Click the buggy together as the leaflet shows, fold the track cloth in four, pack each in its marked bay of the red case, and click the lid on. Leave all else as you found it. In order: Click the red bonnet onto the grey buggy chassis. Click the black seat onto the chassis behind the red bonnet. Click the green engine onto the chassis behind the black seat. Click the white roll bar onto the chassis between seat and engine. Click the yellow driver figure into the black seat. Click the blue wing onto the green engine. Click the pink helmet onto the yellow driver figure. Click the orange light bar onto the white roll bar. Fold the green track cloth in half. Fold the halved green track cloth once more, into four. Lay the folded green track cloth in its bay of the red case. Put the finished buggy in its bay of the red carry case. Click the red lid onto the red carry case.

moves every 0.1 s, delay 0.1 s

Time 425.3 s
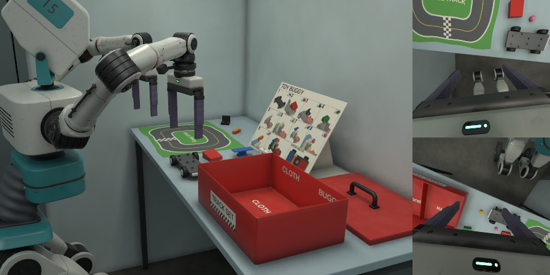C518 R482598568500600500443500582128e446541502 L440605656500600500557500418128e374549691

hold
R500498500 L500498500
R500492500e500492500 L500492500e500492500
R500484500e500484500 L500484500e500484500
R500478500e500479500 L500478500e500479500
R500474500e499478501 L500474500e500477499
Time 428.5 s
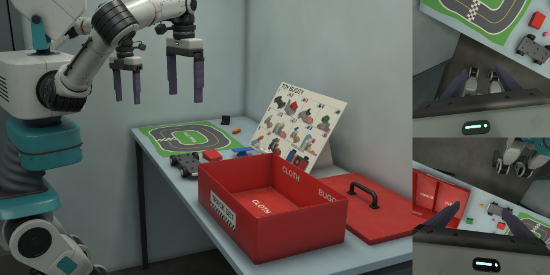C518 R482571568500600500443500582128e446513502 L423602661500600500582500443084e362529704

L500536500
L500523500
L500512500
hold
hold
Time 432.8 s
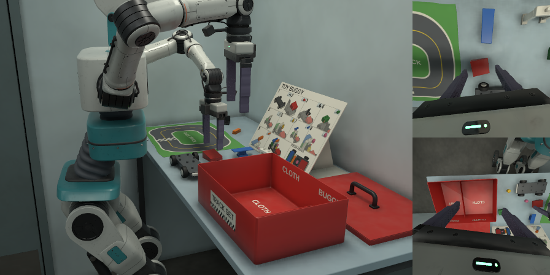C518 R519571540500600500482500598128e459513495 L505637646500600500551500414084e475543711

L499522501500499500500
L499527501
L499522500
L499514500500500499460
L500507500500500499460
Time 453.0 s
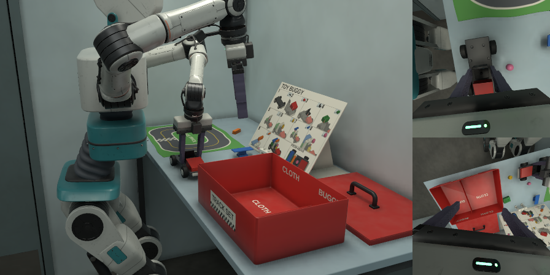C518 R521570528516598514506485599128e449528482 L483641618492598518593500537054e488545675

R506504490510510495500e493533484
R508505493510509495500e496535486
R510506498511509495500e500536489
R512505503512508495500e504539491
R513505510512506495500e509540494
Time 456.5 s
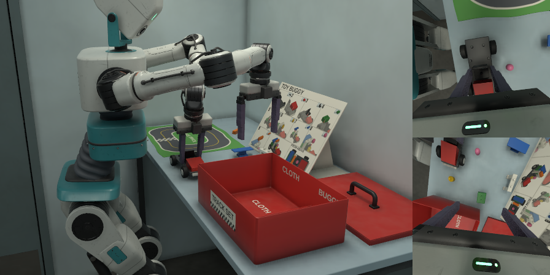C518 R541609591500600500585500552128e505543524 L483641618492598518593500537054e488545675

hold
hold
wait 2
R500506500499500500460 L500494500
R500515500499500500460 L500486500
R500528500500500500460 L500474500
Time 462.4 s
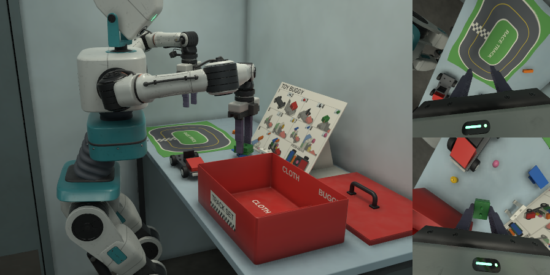C518 R525624602501600500550500586041e508549529 L482606689500600500547500588054e429545743

R456501529500473501500
R457501529500472501500
R457500529500472501500
R457500529500473501500
R457500529501475501500
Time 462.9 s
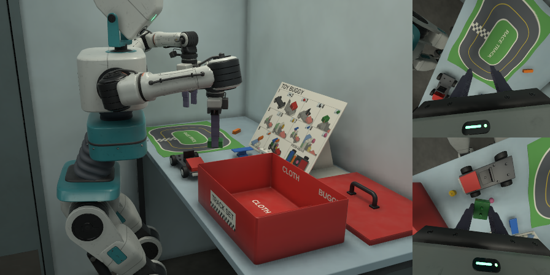C518 R502624618500600499499501600041e510548544 L482606689500600500547500588054e429545743

R457500529501477501500e500497535
R457501529501480500500
R459505528500483500500
R467516522500488501500
R478526515500494501500
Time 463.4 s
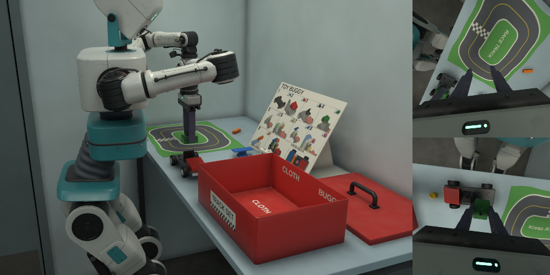C518 R480628633500600499464501593041e509549565 L482606689500600500547500588054e429545743

R489525508501498500500
R496517503
R499508500
hold
hold
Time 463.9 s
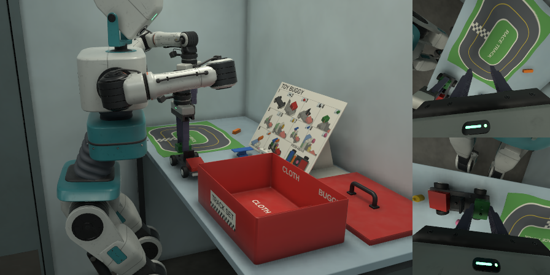C518 R477636635500600500463500593041e509553569 L482606689500600500547500588054e429545743

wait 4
R501502500
R501505500
R500507499
R500508499
R500508500
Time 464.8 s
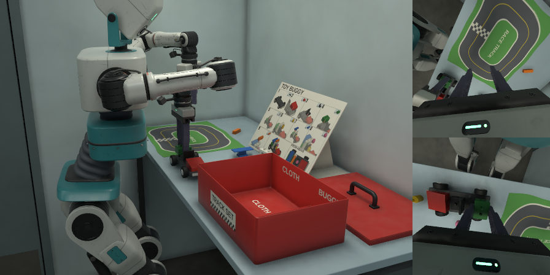C518 R477638635500600500463500593041e509555569 L482606689500600500547500588054e429545743

R500507500
R500506500
R500507499
R500507499
R500509499
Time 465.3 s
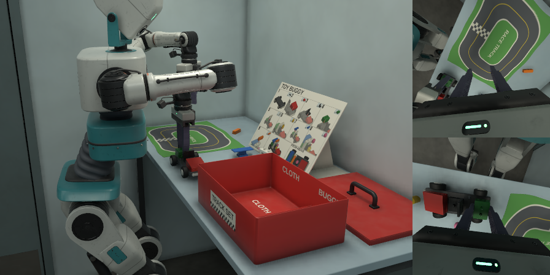C518 R477641635500600500463500593041e509556569 L482606689500600500547500588054e429545743

R500511499
R500513499
hold
hold
R500506499
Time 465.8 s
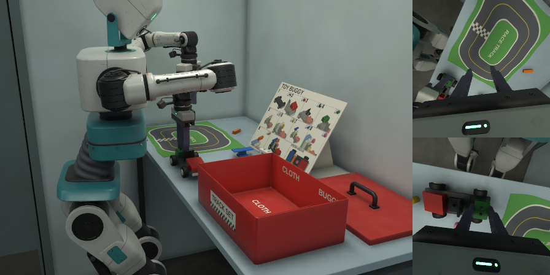C518 R477641635500600500463500593041e509556569 L482606689500600500547500588054e429545743

R500501499500500500513
R500500499
hold
hold
hold
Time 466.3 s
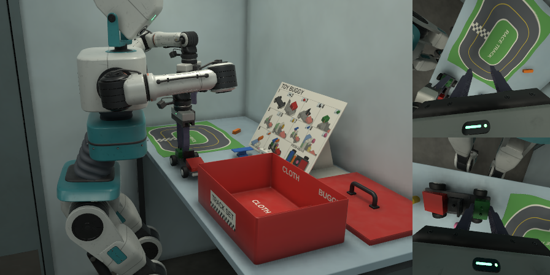C518 R477641635500600500463500593054e510556569 L482606689500600500547500588054e429545743

hold
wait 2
R500494501
R500486501500501500500
R501475500499505500500
R505468499499509501488
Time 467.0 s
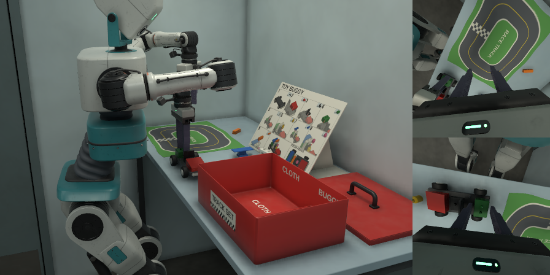C518 R477635635500600500466500594054e509553569 L482606689500600500547500588054e429545743

R521473497500515500500
R538484495500520500500
R547493494500524500500
R550499494500527500500e502497482
R550501494500528500500
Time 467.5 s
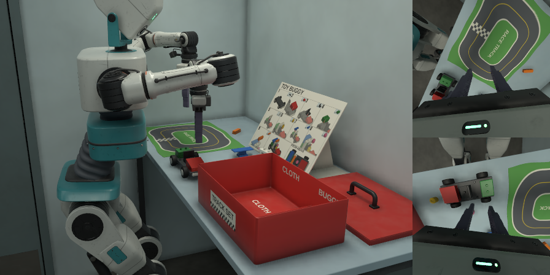C518 R497626632499600500505500600042e510549559 L482606689500600500547500588054e429545743

R550500495500529499500
R549500494500530499500
R549501494500531499500
R550501494500530499500
R550501494500529499500
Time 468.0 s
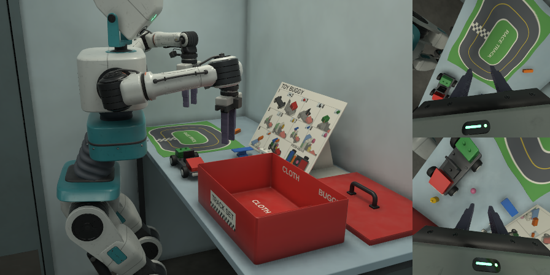C518 R524627628499600500559501581042e511550555 L482606689500600500547500588054e429545743

R550500494500527499500
R549500494500524499500
R545500495500519499500
R539501496500515499500
R529500497500510499500
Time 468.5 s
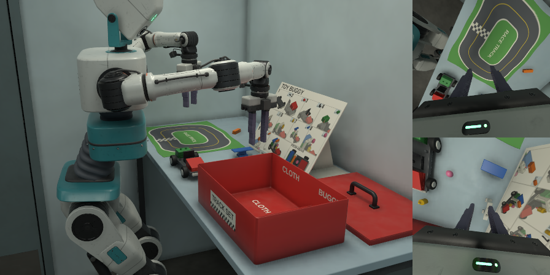C518 R549627625499600500587501549042e511554561 L482606689500600500547500588054e429545743

R518500498500505499500
R508500500
hold
hold
hold
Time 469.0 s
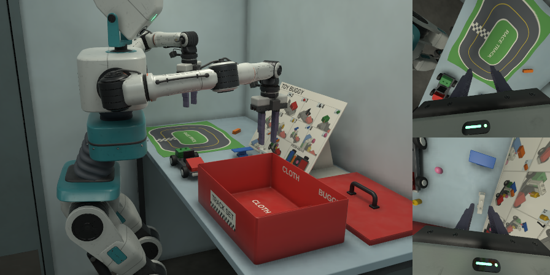C518 R554627624500600500589500545042e511555564 L482606689500600500547500588054e429545743

hold
R500505500
R500511499
R500520499
R500525500500501500500
R499522500
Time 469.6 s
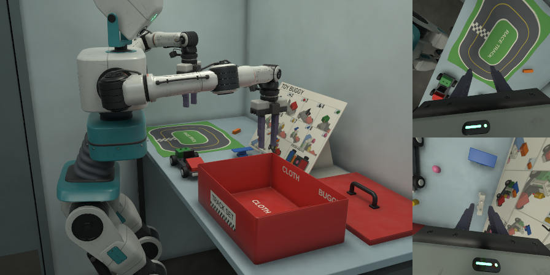C518 R554633624500600500589500545042e511559564 L482606689500600500547500588054e429545743

R499513500500500500460
R500506500500500500460
R500503500500500499460
R500501500
R500500500500500500464
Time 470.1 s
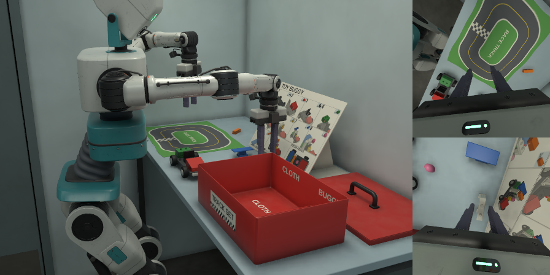C518 R554639624500600500589500545025e511560563 L482606689500600500547500588054e429545743

hold
hold
hold
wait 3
R500493500
R500485500500499500500
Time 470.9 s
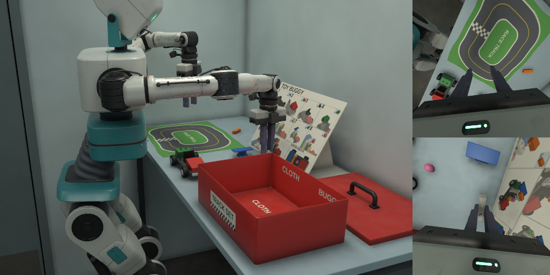C518 R554637624500600500589500545017e511560563 L482606689500600500547500588054e429545743

R501472500500496500500
R499461500500491500500
R491456500500485500500
R479459500500480501500e498474489
R465473500500476501500
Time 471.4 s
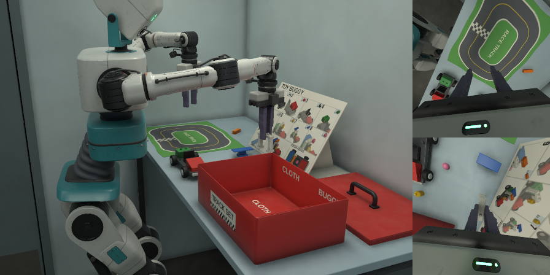C518 R550618624500600500577499563017e510549560 L482606689500600500547500588054e429545743

R453490500499473501500
R448498500499471501500
R447500500500470501500
R447500501500470501500
R447500501500470501500
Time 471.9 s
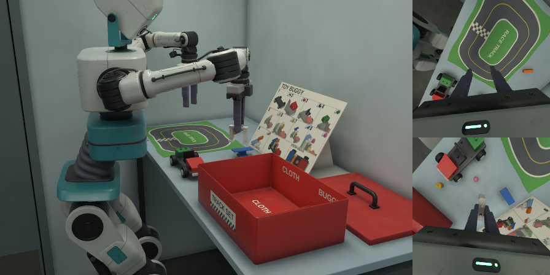C518 R522615625501600500533500594017e510545551 L482606689500600500547500588054e429545743

R447500501500470501500
R447501501500471501500e499496502
R446501501500473501500
R447501501500476501500
R451502500499480501500
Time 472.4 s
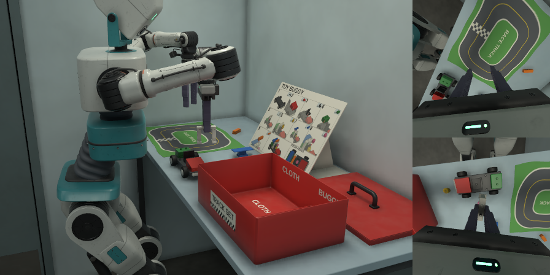C518 R493615626501600500481500598017e510543552 L482606689500600500547500588054e429545743

R458503500499484501500
R473507500500489501500
R488511501500494501500
R497508501
R500503500
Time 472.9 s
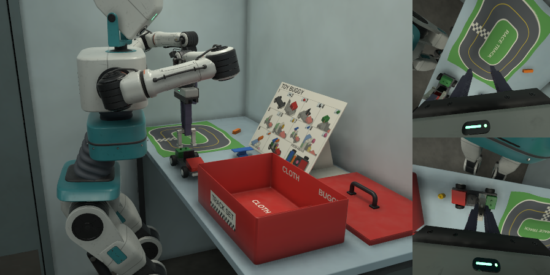C518 R480618626500600499463500593017e510545557 L482606689500600500547500588054e429545743

hold
hold
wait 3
R500504500
R500509500
R500515500501500500500
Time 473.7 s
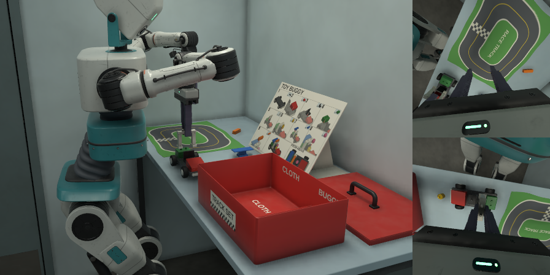C518 R480620626500600499463500593017e510546557 L482606689500600500547500588054e429545743

R500519501
R500519501
R500516500
R500511500
R500507500
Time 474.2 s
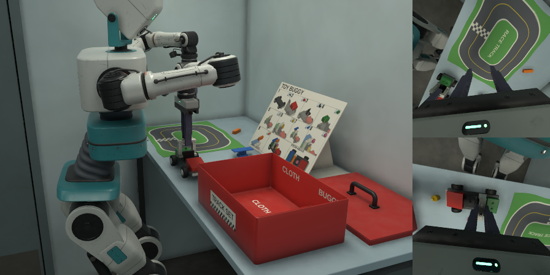C518 R480629626500600500463500593017e511551558 L482606689500600500547500588054e429545743

R500506500
R500507500e500499500
R499506499
R499509499
R499511499
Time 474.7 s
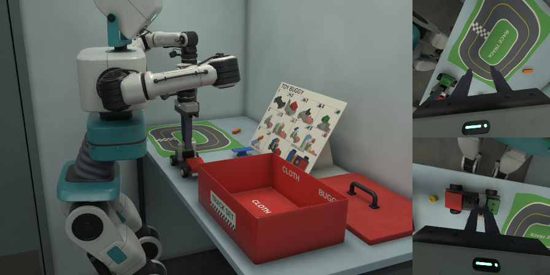C518 R480631626501600501463500593017e511550558 L482606689500600500547500588054e429545743

R500512499
hold
R499513499
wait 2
R499515499
R499518498
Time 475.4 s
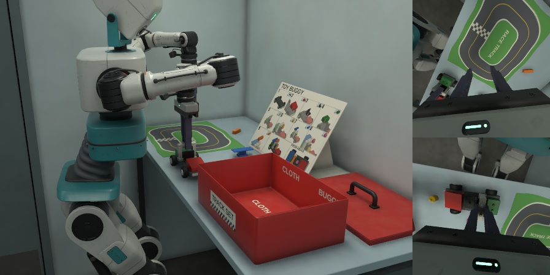C518 R480631626501600501463500593017e511550558 L482606689500600500547500588054e429545743

R499518498
hold
hold
R499508499
R499501499499500501513
R499499500
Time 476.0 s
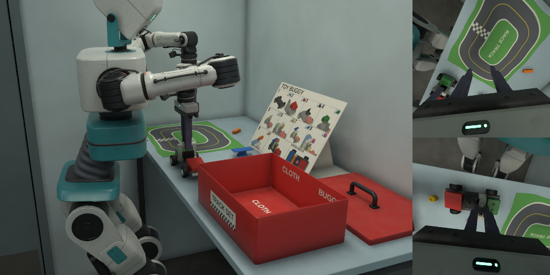C518 R481631626501600501463499593017e511550558 L482606689500600500547500588054e429545743

hold
R500499500
hold
hold
hold
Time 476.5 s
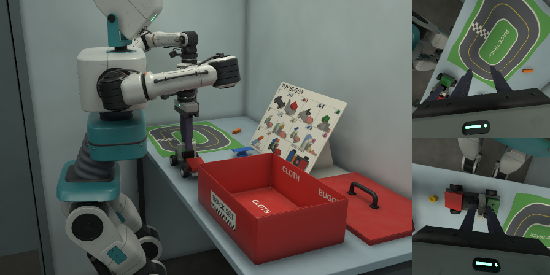C518 R480631626500600500463500593030e511550558 L482606689500600500547500588054e429545743

R500494500500502500500
R500487500500505500500
R501479498500513500500
R503475495500521500518
R507481487500527500500
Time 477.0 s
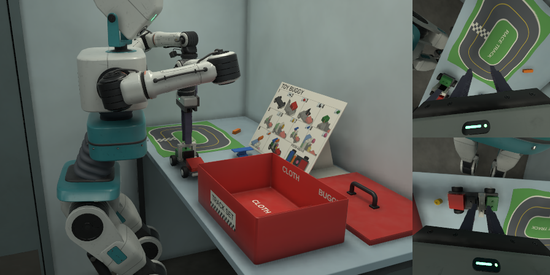C518 R481622625500600500482500598030e510545556 L482606689500600500547500588054e429545743

R510490479500530500500
R511496476500531500500
R511499477500531500500
R511501478500531500500
R511501478499531501500e496494475
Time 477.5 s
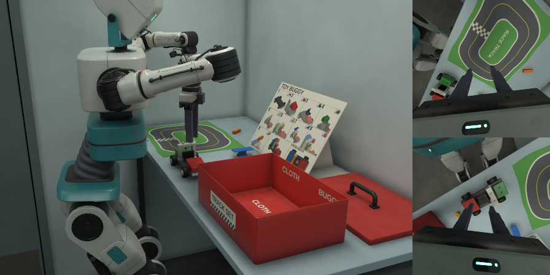C518 R487619613500600501539499592048e509543541 L482606689500600500547500588054e429545743

R511500478499531501500
R511500478500531500500
R511501477500531500500
R511500477499531500500
R512500476499531500500
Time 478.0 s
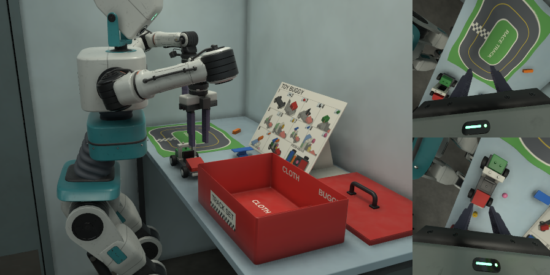C518 R493619600500600501584500554048e505541527 L482606689500600500547500588054e429545743

R513502474499531500500
R515508470500529500500e487503469
R515516469500524500500
R510527479500514500500
R505534490 L500500500
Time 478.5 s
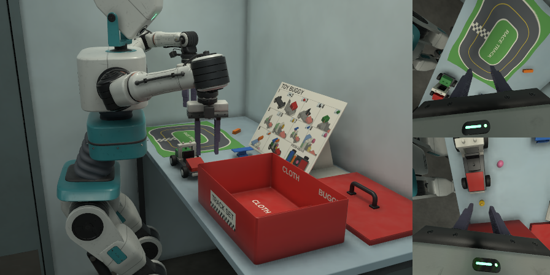C518 R499627586499600501600501509048e499546511 L482606689500600500547500588054e429545743

R502527497
R500517499499500499500
R500508500
hold
hold
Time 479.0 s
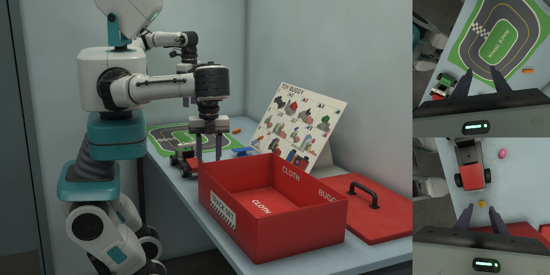C518 R500635585500600500600500509048e501550512 L482606689500600500547500588054e429545743

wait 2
R500506500
R500513500
R500522500
R500528500e504512503
R501523501501500500500e503508504
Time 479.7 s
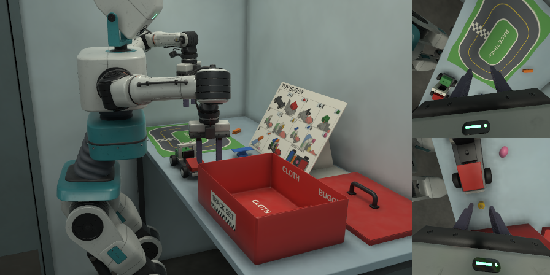C518 R500642585500600500600500509048e502554513 L482606689500600500547500588054e429545743

R500515500501500500460e501506501
R500508500500500500460
R500503500500500500460
hold
R500500500500500500472
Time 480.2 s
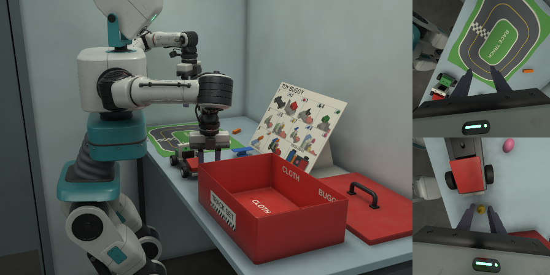C518 R500648585500600500600500509023e503556514 L482606689500600500547500588054e429545743

hold
hold
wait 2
R500495500
R500488500
R500477500500499500500
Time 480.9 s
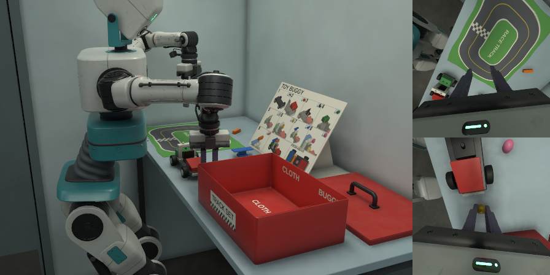C518 R500646585500600500600500509022e502555513 L482606689500600500547500588054e429545743

R499469501500497500500
R496464507500494500500
R492464515500492500500
R485477527499491500500
R480492536499491500500e516489542
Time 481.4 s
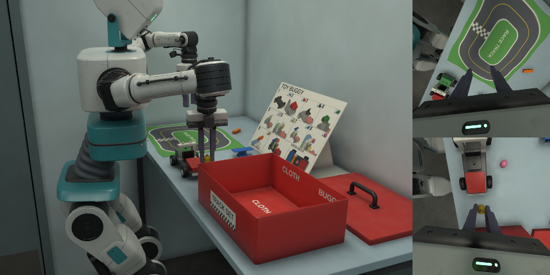C518 R497629592500600500598499520022e503546519 L482606689500600500547500588054e429545743

R478499541500490500500e515492549
R479500541501490500500
R480500537501492501500
R483500532501495501500
R488500523501497500500
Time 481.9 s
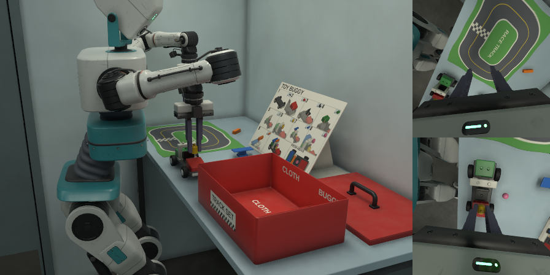C518 R486629613500600500594500535022e510544544 L482606689500600500547500588054e429545743

R493500514
R497500506
hold
R500500500500499500500
hold
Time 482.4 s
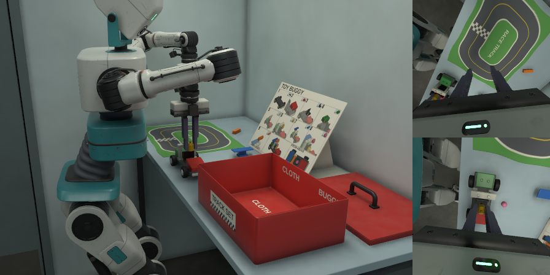C518 R484629616500600500593500537022e510544548 L482606689500600500547500588054e429545743

hold
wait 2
R500506500
R500512500
R500516501
R500517501
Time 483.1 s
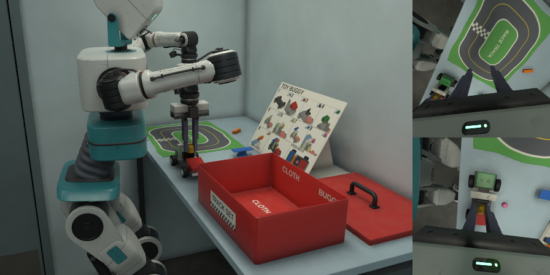C518 R484632617500600500593500537022e510547549 L482606689500600500547500588054e429545743

R500514500
R501509500
R500506500
R500506500
R500509500
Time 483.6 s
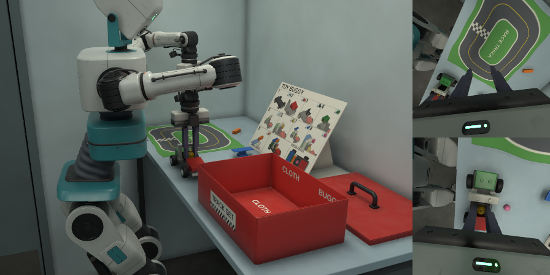C518 R484638617500600500593500537022e511549550 L482606689500600500547500588054e429545743

R500511499
R500514499
R499516499
R499516499
hold
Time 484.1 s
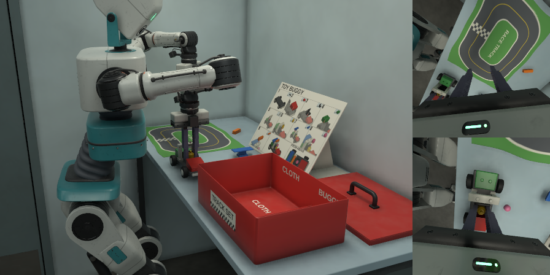C518 R484639617501600501593499538023e511550550 L482606689500600500547500588054e429545743

hold
R500507499e500500501
R500502499499501500514
R500500500
R500500500500500500500
